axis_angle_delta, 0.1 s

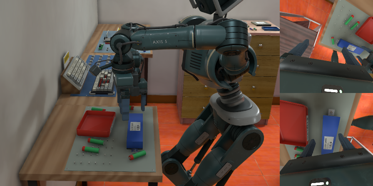R 393 101 89, -1 -1 -100, -99 -14 1, 77. L 464 374 236, 0 0 -100, 0 -100 0, 110. Base. Camera 581 1320 711, -16 -90 -41, -99 17 1

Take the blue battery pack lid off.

right position: -0.2 3.1 -1.5; rotation: 0.03 -0.02 -1.00 14.0
base: 0.0 0.0 0.0
